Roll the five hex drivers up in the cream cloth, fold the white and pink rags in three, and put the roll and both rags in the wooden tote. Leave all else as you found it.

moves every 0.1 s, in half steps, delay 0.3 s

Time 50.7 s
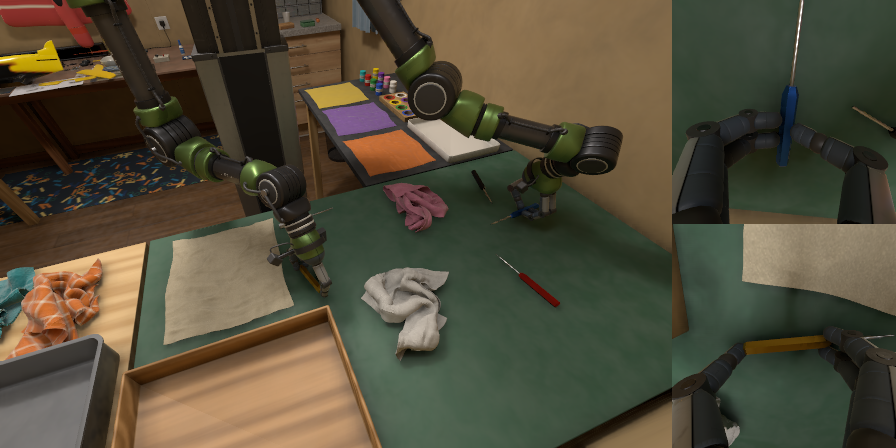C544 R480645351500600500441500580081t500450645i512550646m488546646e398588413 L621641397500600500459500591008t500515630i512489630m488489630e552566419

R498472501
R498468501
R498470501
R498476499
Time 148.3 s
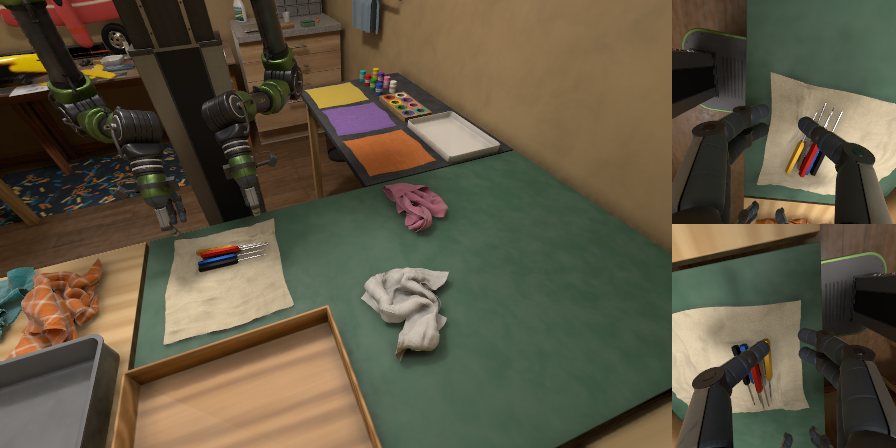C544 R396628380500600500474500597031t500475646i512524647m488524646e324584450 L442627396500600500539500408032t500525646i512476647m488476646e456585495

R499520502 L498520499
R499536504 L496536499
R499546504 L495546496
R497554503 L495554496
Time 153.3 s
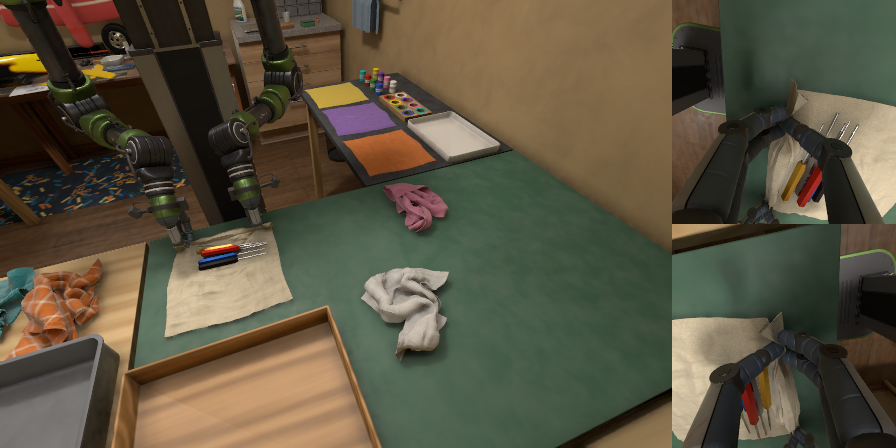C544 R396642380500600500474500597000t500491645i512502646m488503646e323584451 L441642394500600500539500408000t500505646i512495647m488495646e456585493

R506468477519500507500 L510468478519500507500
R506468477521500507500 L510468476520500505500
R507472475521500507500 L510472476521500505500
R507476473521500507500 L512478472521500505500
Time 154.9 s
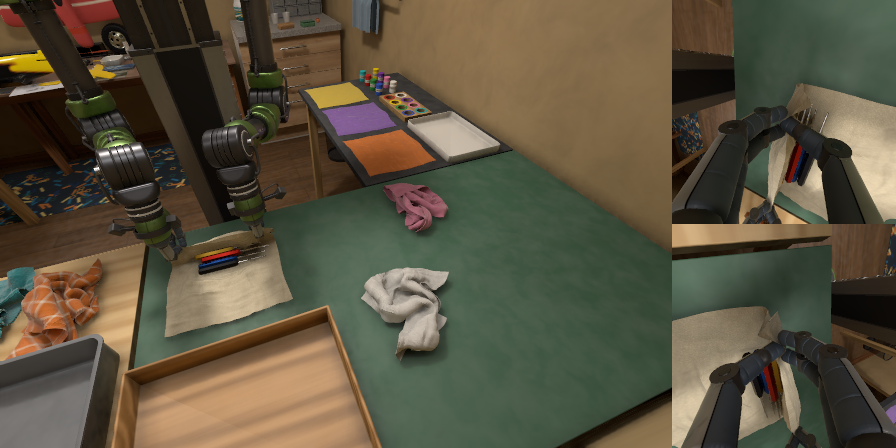C544 R401631365489593535476463590000t500491645i512502646m488503646e349588428 L446631380488593535536537414000t500505646i512495647m488496646e449588460

hold
hold
hold
hold
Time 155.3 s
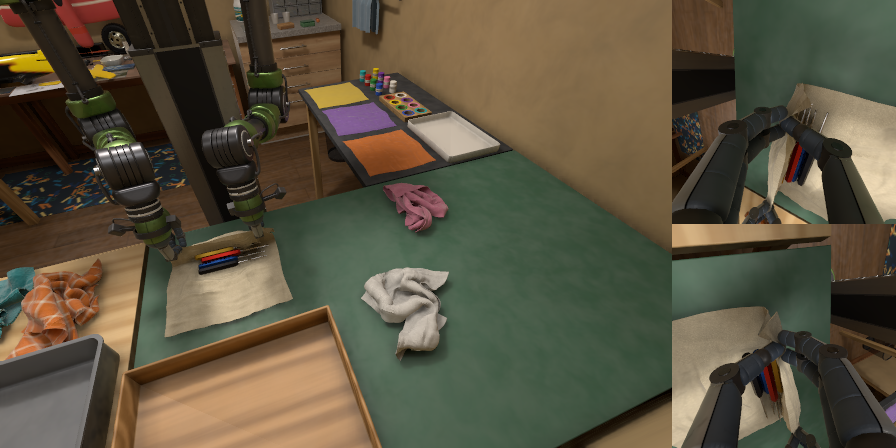C544 R401631365489593535477463590000t500491645i512502646m488503646e350588428 L446630380488593536536537415000t500505646i512495647m488496646e449588460

hold
hold
hold
hold
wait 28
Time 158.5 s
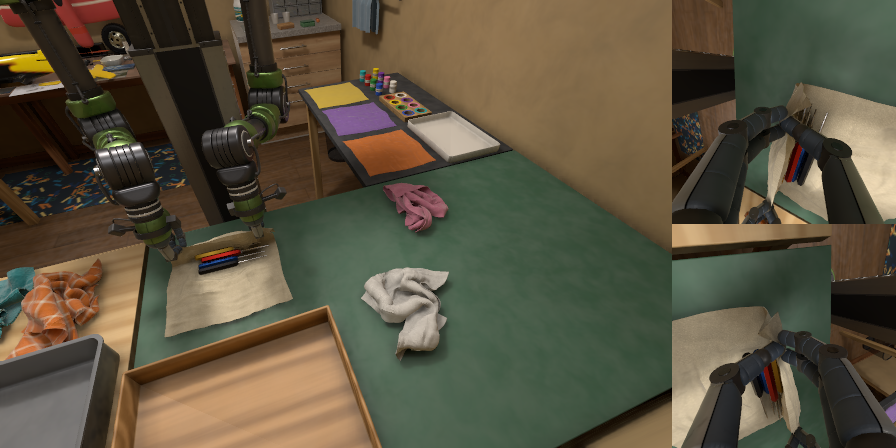C544 R401631365489593535477463590000t500491645i512502646m488503646e350588428 L446630380488593536536537415000t500505646i512495647m488496646e449588460

hold
hold
hold
hold
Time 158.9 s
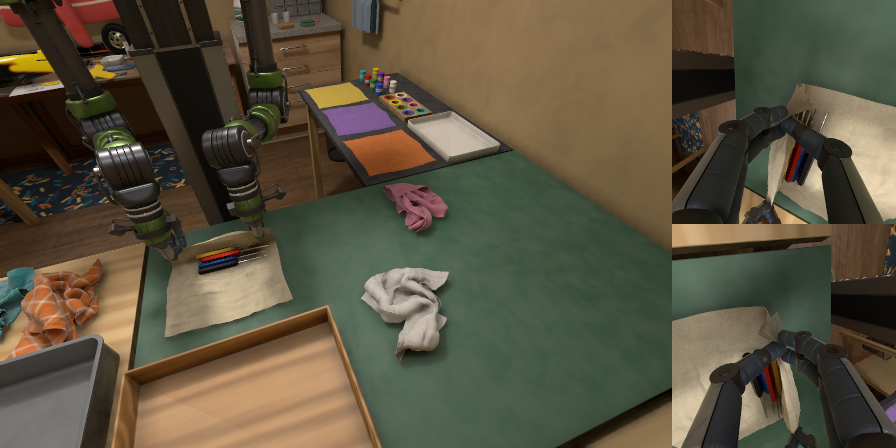C544 R401631365489593535477463590000t500491645i512502646m488503646e350588428 L446630380488593536536537415000t500505645i512495647m488496646e449588460

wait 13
R501500496503500503500 L503500497504500501500
R503502491507500505500 L505502491508500503500
R505506480513500505500 L508506482513500505500
R507510473517500506500 L511508474518500504500
R509510469519500507500 L511510470520500505500
R509510469521500507500 L511510468521500505500
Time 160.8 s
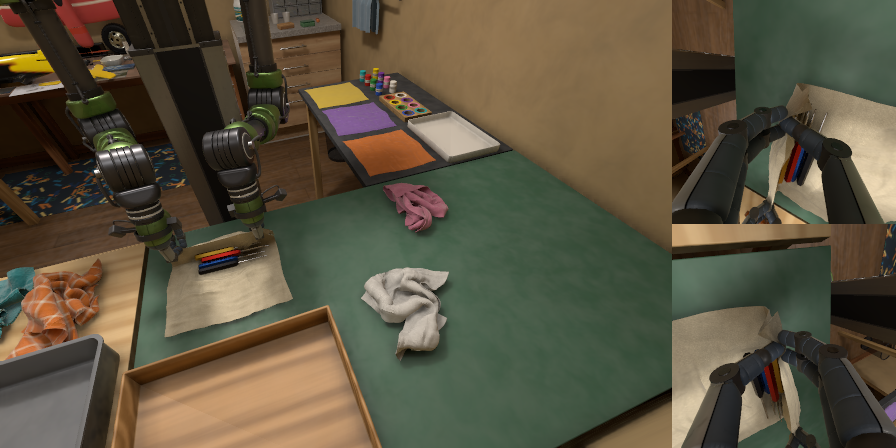C544 R401631365487592538477460589000t500491645i512502646m488503646e351588426 L446631379487592538535540415000t500504645i512495647m488496646e449588458

R509512469521500507500 L511512470519500507500
R508514471519500507500 L512512472519500507500
R507516475519500507500 L510516476519500507500
R506518477517502506500 L510518476517500506500
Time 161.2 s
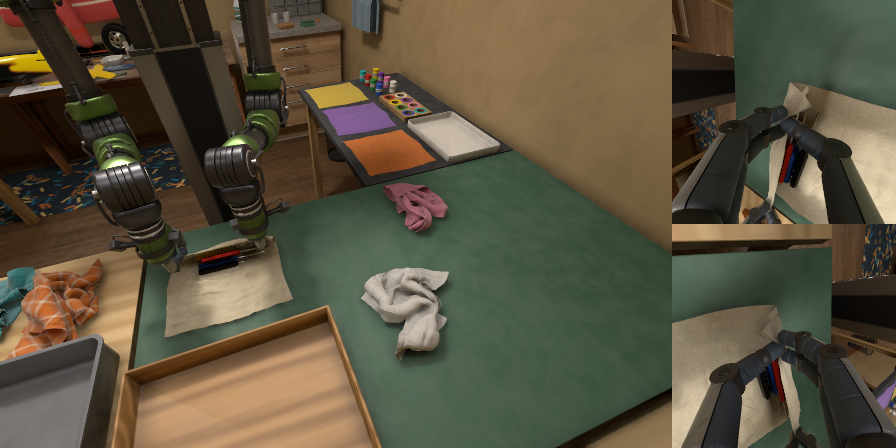C544 R402633360484587547479450584000t500491645i512502646m488503646e356586419 L447633374484586548534550420000t500504645i512495647m488496646e449586449

R506520477517500506500 L510520478517498506500
R507522479517500506500 L509520480517498506500
R504518482513500505500 L508518482513500505500
R503514486511500504500 L507514486511500504500
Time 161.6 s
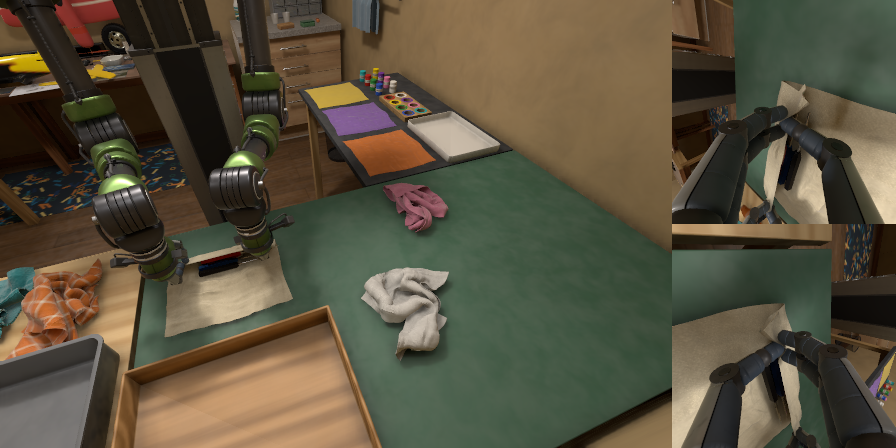C544 R404635356481580557481440578000t500491645i512502646m488503646e361584410 L449635370481580557532560426000t500504645i512495647m488496646e450583439

R501508492
hold
hold
hold
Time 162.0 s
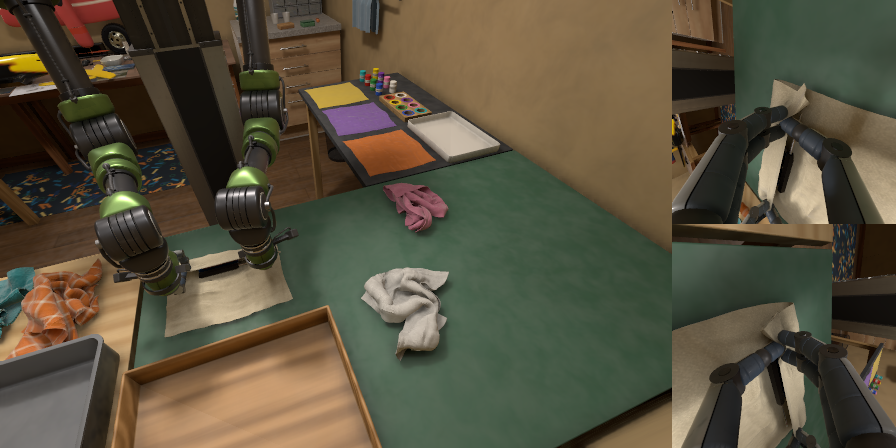C544 R405638353479575563482434573000t500491645i512502646m488503646e365581403 L450638367478575563530566432000t500504645i512495647m488496646e451580431

hold
hold
hold
hold
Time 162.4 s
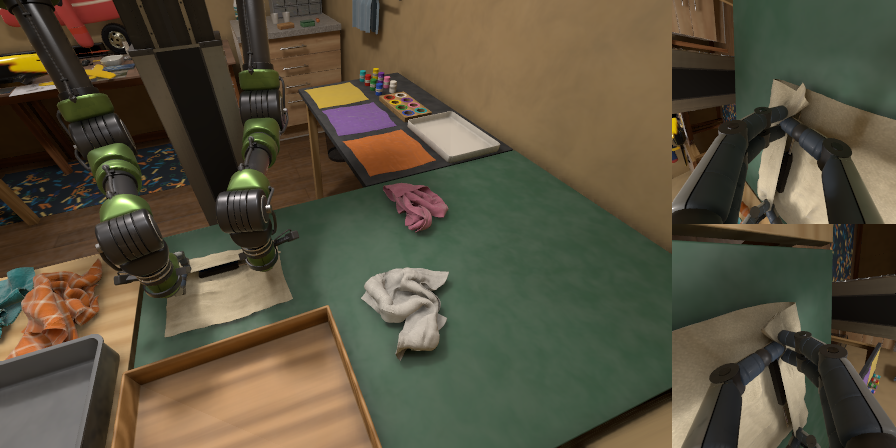C544 R405639352479574563482433572000t500491645i512502646m488503646e366580402 L450639367478574563530567432000t500505645i512495647m488496646e452579430

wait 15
R499504497 L503502499
R501508496 L503508497
R502512494 L505510493
R502512494 L505512493
R499508496
R499504497
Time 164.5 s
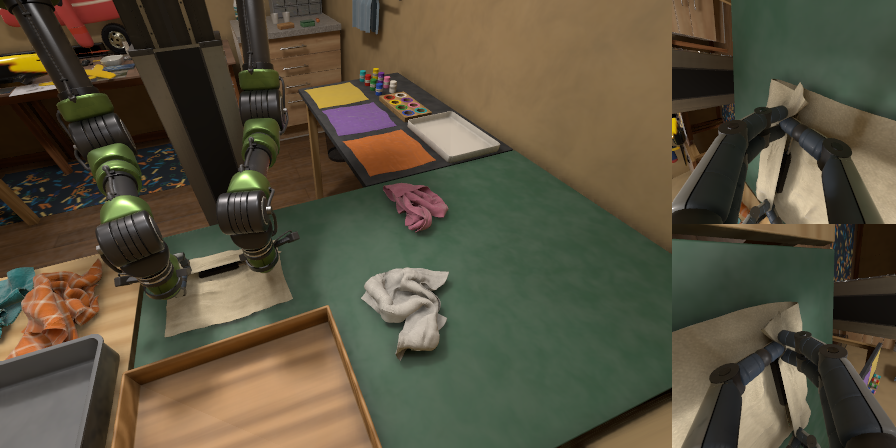C544 R405639352479574563482433572000t500491645i512502646m488503646e366580402 L450639366478574563530567432000t500504645i512496647m488496646e452579429

hold
hold
Ri500480489 Lt500474483i500522488m500520490
Rt500516491i500489493m500490494 Lt500483489i500513492m500511493
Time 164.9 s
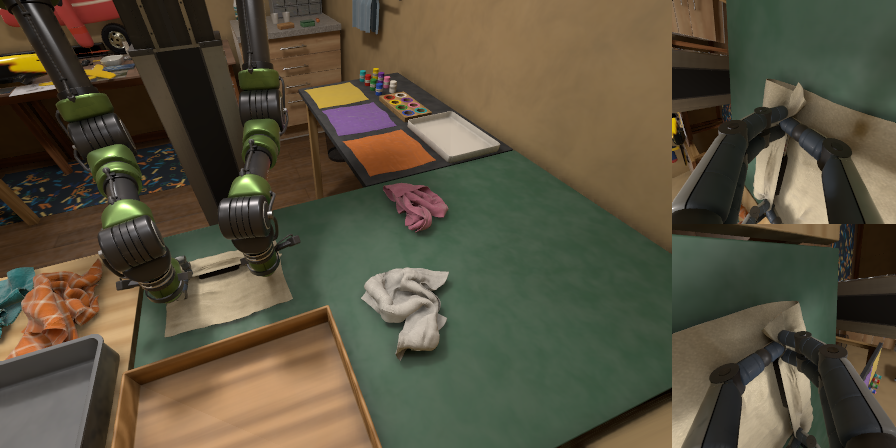C544 R406641351479574564482433572000t500491645i512502646m488503646e367579401 L450641365478574563530567432000t500504645i512496647m488496646e452579428

Rt500499498i500507499m500507499 Lt500503497i500495498m500495499
Rt500486501i500514500m500519501 Lt500517500i500483500m500485501
Rt500483502i500521501m500520501 Lt500520501i500483500m500481501
Rt500485502i500518501m500516501 Lt500518502i500484501m500484501
Rt500494501i500510501m500507501 Lt500508501i500493501m500492501
